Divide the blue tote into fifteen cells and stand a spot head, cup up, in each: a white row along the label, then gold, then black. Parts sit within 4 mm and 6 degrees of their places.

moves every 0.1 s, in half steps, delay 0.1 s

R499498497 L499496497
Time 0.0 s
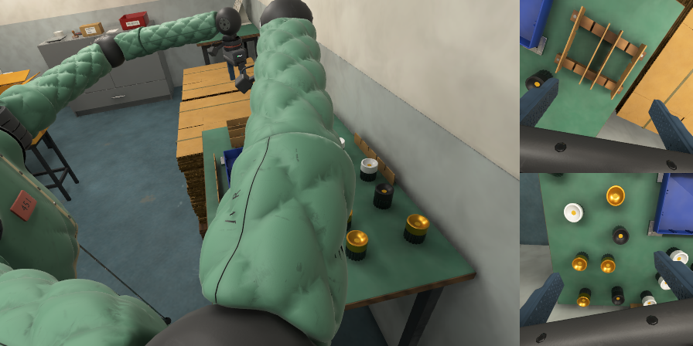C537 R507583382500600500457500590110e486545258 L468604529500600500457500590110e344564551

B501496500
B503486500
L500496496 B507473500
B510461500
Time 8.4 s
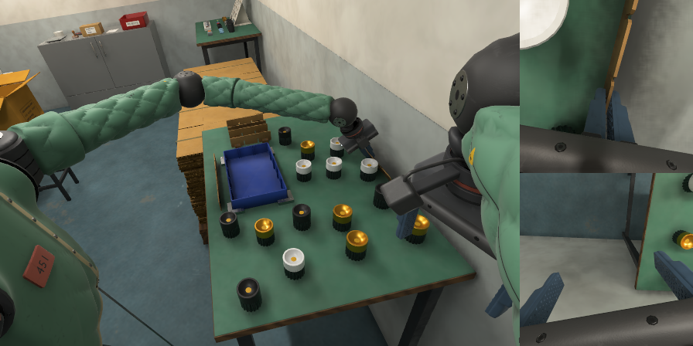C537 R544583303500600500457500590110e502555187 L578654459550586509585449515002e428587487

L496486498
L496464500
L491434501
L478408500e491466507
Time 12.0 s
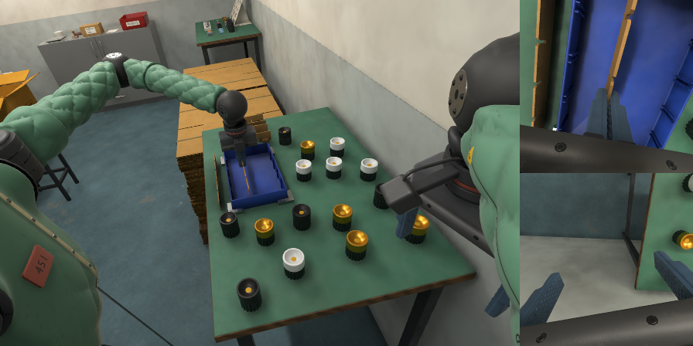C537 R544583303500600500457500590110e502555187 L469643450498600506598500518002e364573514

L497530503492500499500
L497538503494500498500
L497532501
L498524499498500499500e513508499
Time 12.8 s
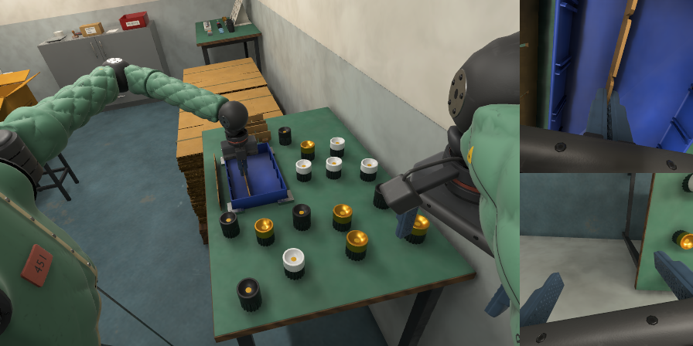C537 R544583303500600500457500590110e502555187 L469653450500600500598500518002e362577515

L498500499500500500524
hold
hold
hold
hold
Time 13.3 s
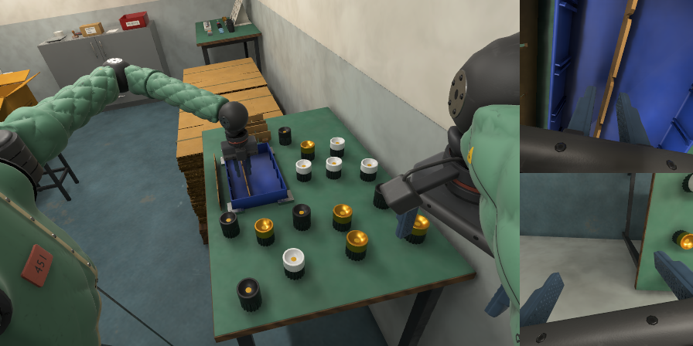C537 R544583303500600500457500590110e502555187 L469653450500600500598500518026e362577515

hold
L497494501
L497474501
L496450500
L486422498
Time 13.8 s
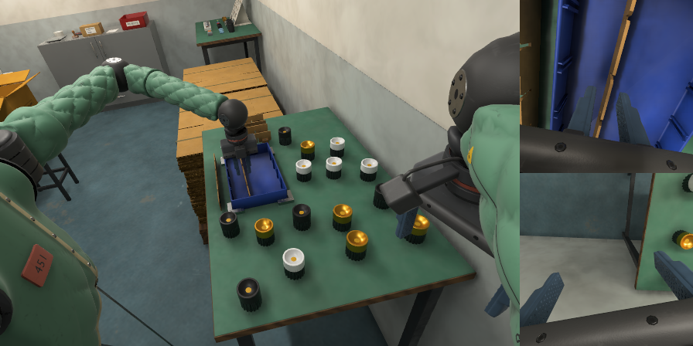C537 R544583303500600500457500590110e502555187 L469650450500600500598500518026e362577515

L469410496e480470500
L436430497e448478504
L405464494e422492504
L403496493
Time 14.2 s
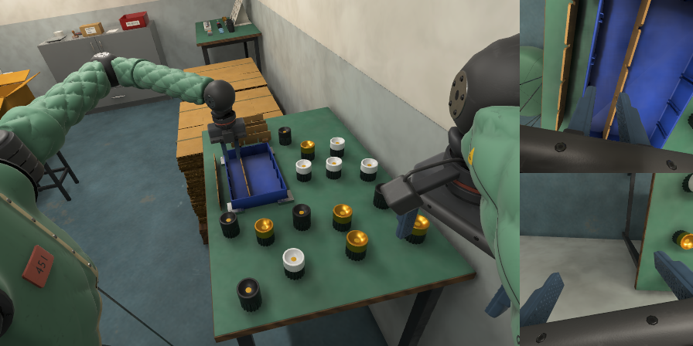C537 R544583303500600500457500590110e502555187 L460635450500600500598500518026e354572515

L417512495
L450520496
L477522499
L494514499500502500500
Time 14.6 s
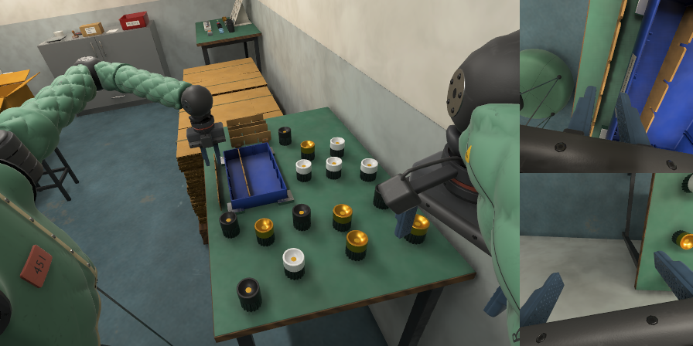C537 R544583303500600500457500590110e502555187 L446638448500600500598500518026e339573515

L496504498
hold
hold
L497518501
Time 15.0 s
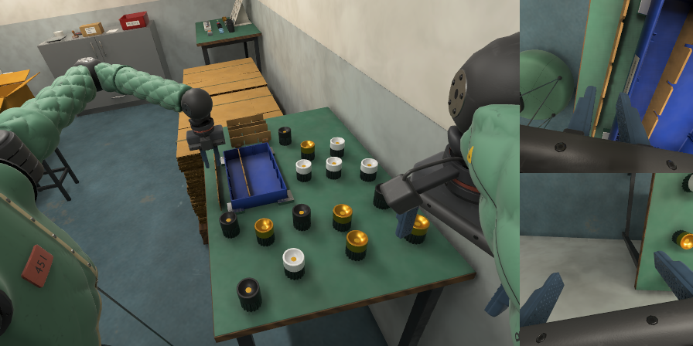C537 R544583303500600500457500590110e502555187 L445640448500600500599500517026e338574515

L500540500
L500556500
L498556499
L498544499
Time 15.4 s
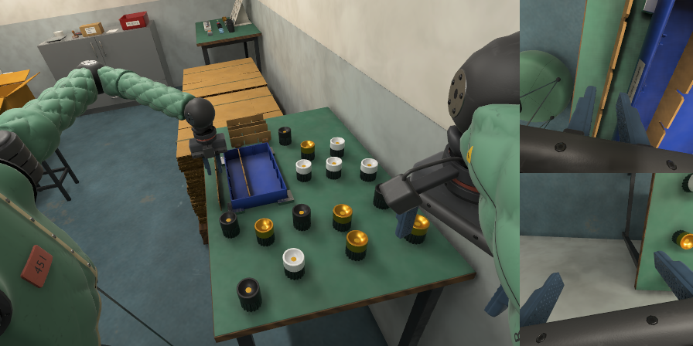C537 R544583303500600500457500590110e502555187 L445649449500600500599500517026e339577515

L498530499e513506501
L498514499
hold
hold
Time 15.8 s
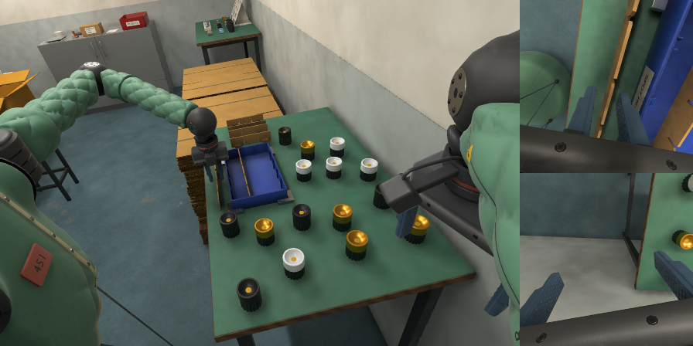C537 R544583303500600500457500590110e502554187 L445654449500600500599500517026e340578515

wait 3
L498496499500500500474
hold
L498498499
hold
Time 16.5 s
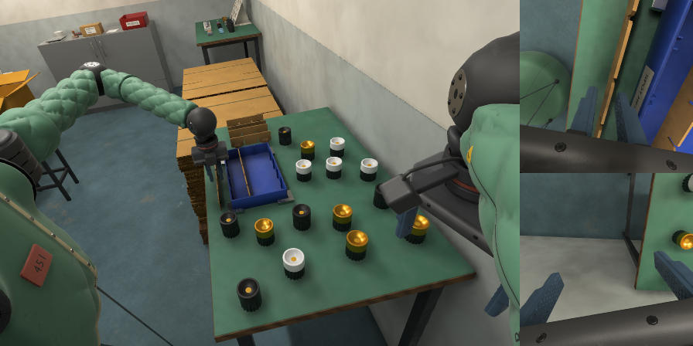C537 R544583303500600500457500590110e502555187 L445654449500600500599500517012e340578515

hold
hold
L498488499
L498470499
L504446500
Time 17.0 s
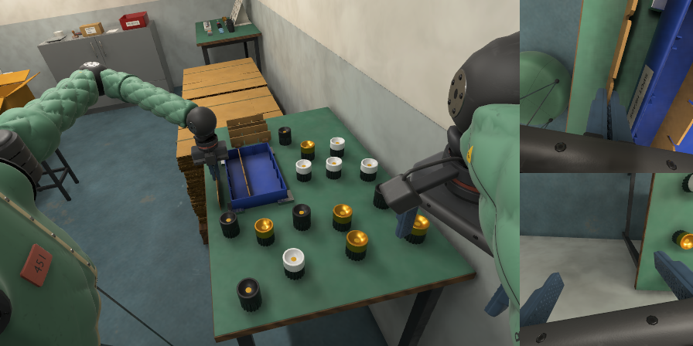C537 R544583303500600500457500590110e502555187 L445653449500600500599500517002e340578515

L514420502
Re507500509 L532414503e537470500
L554420506504500502500e563468501
L577442509506500502500e585472499
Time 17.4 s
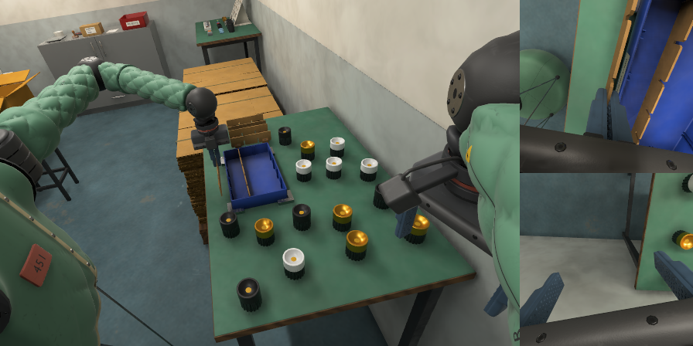C537 R544583303500600500457500590110e502555187 L450638449500600500599500517002e342574515

L592466509508498501500e599480496
L596486510508498501500e603490492
L596496510506500501500e601492488
L581508508506500501500e585498488
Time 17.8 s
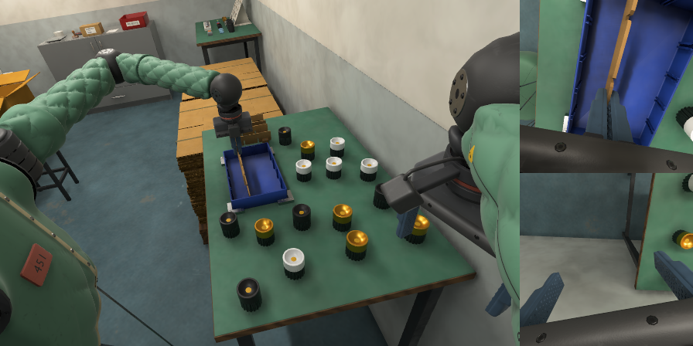C537 R544583303500600500457500590110e502554187 L469632451498600505598501518002e360569515

L567514507e575502486
L543518505
L522520505
L506514502501500498500
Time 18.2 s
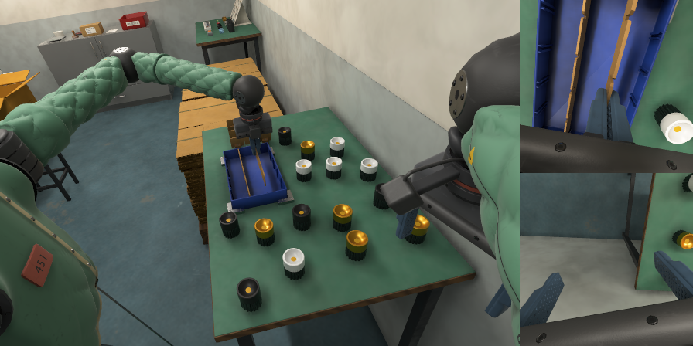C537 R544583303500600500457500590110e502554187 L482635453498600507598501518002e374569512

hold
L498500499
hold
hold
L497508501
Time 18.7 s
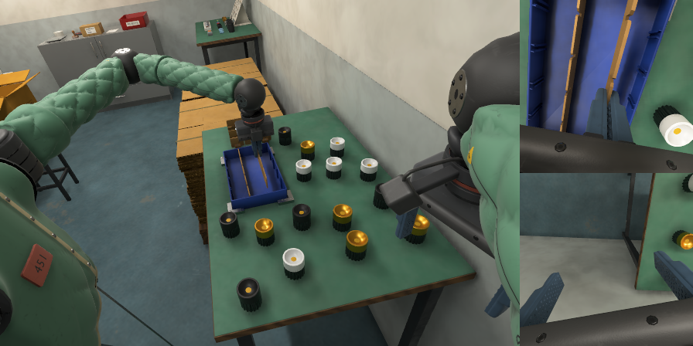C537 R544583303500600500457500590110e502554187 L483637453498600508598500518002e375570512

L497520501501502498500
L497526501
L496524498500500500500
L497518497496500498500
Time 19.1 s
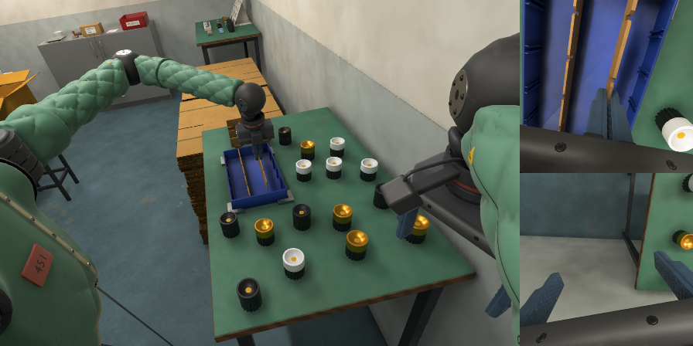C537 R544583303500600500457500590110e502554187 L483641453499600508599500517002e375572512

L499514497494500498500
L498516499492500499500
L497522501492500499500
L497530503492500499500
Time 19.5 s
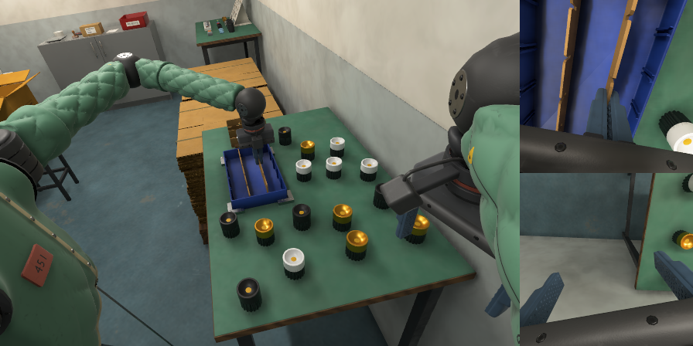C537 R544583303500600500457500590110e502554187 L483645452499600505599500517002e374574512

L498536504
L497534501496500498500e509514499
L498524499
L497510501
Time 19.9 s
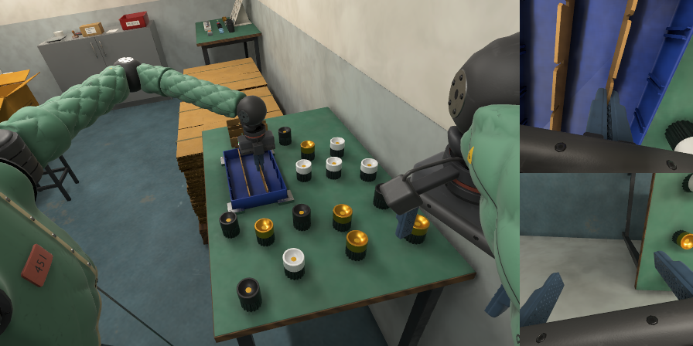C537 R544583303500600500457500590110e502555187 L483652453500600500599500517002e373577513

hold
hold
hold
L497502501500500500524
hold
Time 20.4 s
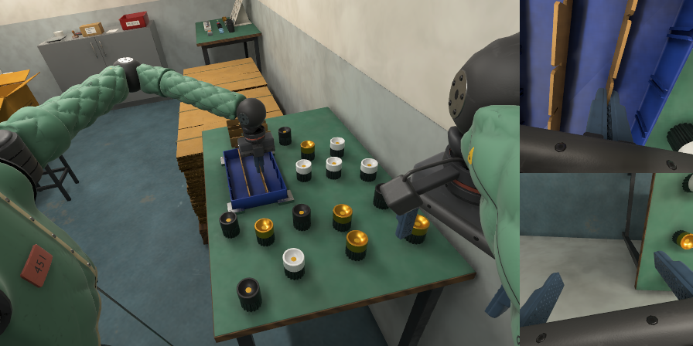C537 R544583303500600500457500590110e502555187 L483653453500600500599500517002e373578513

hold
hold
hold
hold
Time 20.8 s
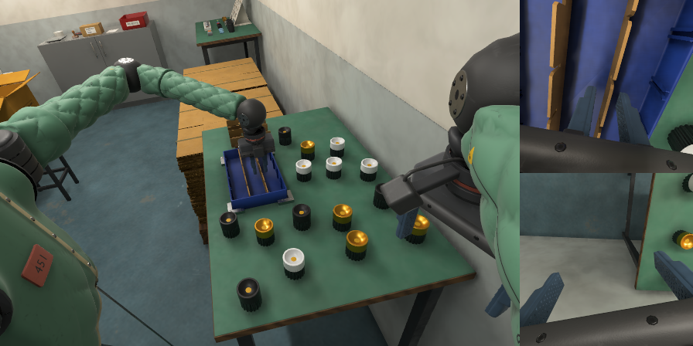C537 R544583303500600500457500590110e502555187 L483654453500600500599500517026e373578513

L498492499
L498474499
L497452501
L497424507500494500500
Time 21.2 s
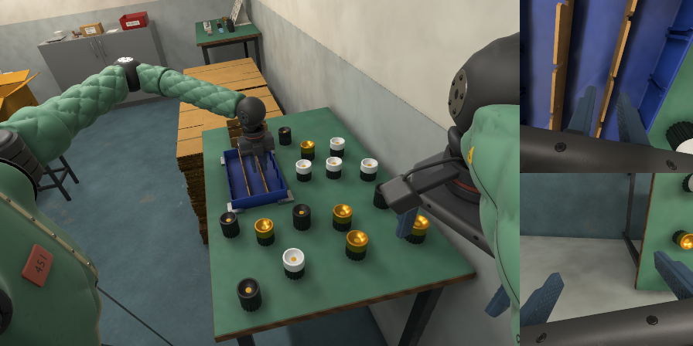C537 R544583303500600500457500590110e502555187 L483649453501600500599499517026e372576513

L496410516499488502500e498468499
L493430527500478500500e491476501
L492458538500466500500e486490503
L490484544500460500500e484498502
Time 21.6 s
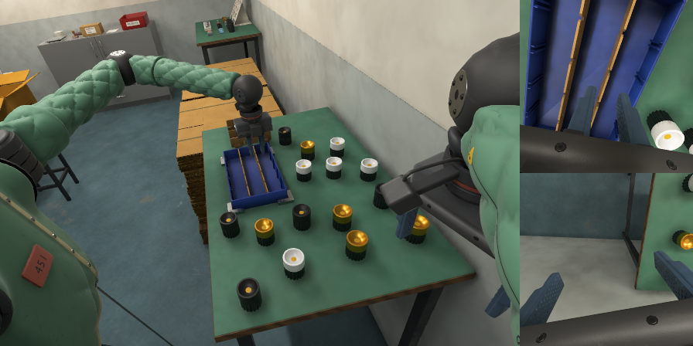C537 R544583303500600500457500590110e502555187 L482636457500600500596499529026e369571513

L490494544500460500500e488500502
R497498501 L491496542500462500500e488506502
L493492543500462500500e488498502
L488504543500460500500
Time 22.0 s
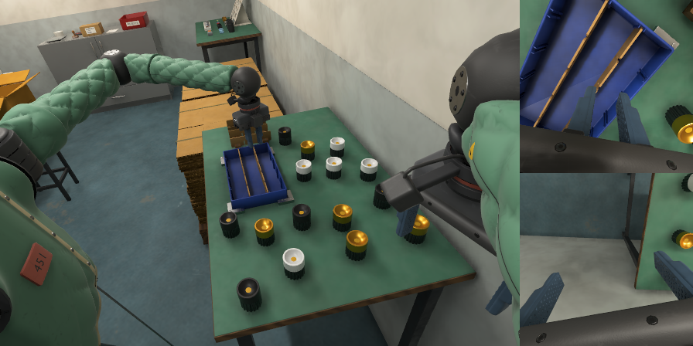C537 R544583303500600500457500590110e502554187 L481635466500600500584500555026e364570514

L491494542500460500500
L491496542500460500500
L491498542500460500500
L491498542500462500500
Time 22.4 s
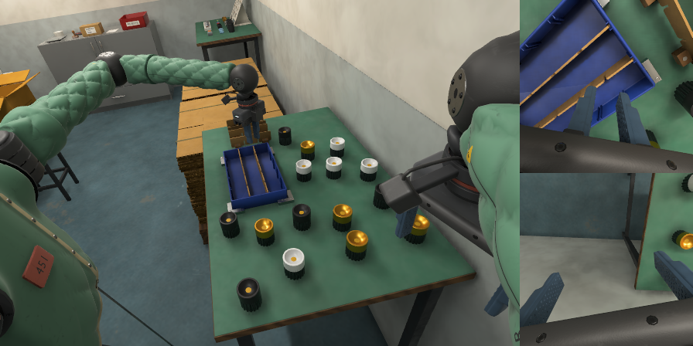C537 R544583303500600500457500590110e502555187 L479635475500600500564500577026e359571515

L493498543500462500500
L493498543500460500500e496498500
L491498542502460501500
L491496542502462501500
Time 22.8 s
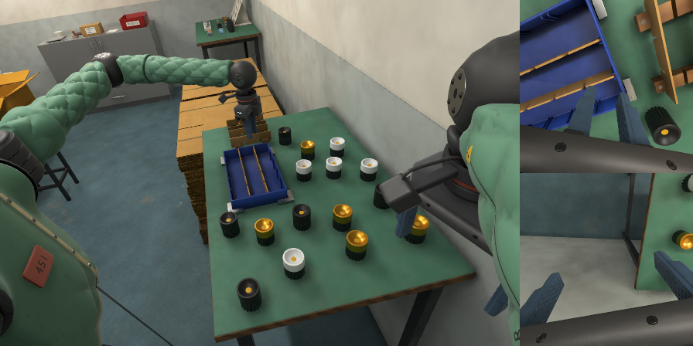C537 R544583303500600500457500590110e502555187 L477635484500600500539500592026e355572515

L491498542500462500500
L491496542501460498500
L491496542501460498500
L491498542500460500500
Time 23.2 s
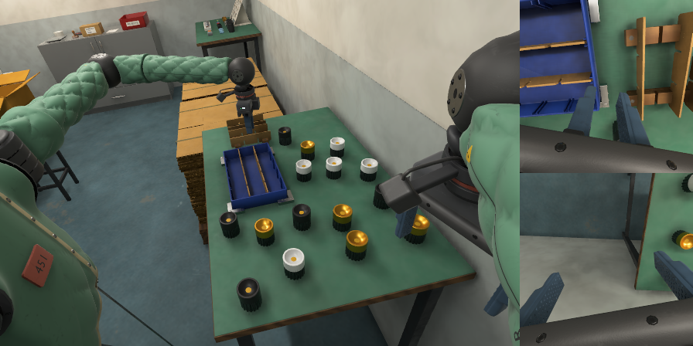C537 R544583303500600500457500590110e502555187 L476635494500600500509500600026e351572515

L490500544500462500500e500498500
L489504545500468500500
L490508544500476500500
L493516532500486500500
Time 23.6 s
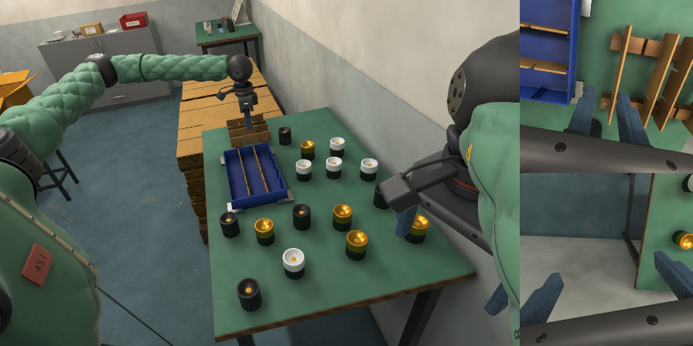C537 R544583303500600500457500590110e502554187 L474636502500600500487500599026e348572515

L497518516
L498512506
hold
hold
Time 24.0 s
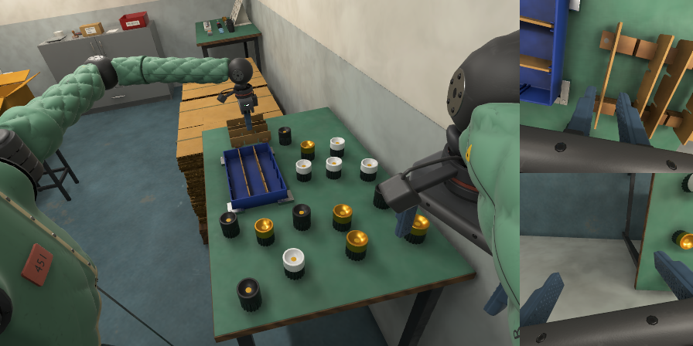C537 R544583303500600500457500590110e502554187 L474639506500600499483500599026e348574515

hold
hold
hold
L501496498
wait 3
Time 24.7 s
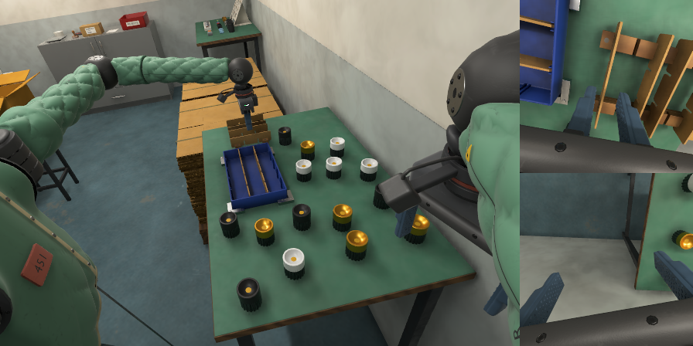C537 R544583303500600500457500590110e502554187 L474639506500600500483500599026e348574515

L499516497
L497534497
L497548497
L498550499
